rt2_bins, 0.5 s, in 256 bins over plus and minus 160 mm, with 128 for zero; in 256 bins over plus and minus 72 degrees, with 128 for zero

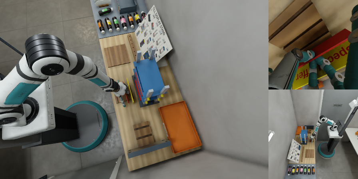R 576 66 61, 39 0 -92, 92 0 39, 1, tips 0 -8 145, 105 -34 136, 6 6 146, -6 6 146, -104 -33 137. Base. Camera 536 -227 1026, 11 29 -95, 96 -27 3

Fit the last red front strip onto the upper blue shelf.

0 128 128 135 128 128 128 232 128 128 128 121 130 132 128 128 128 128 128 129 130 128 129 128 128 128
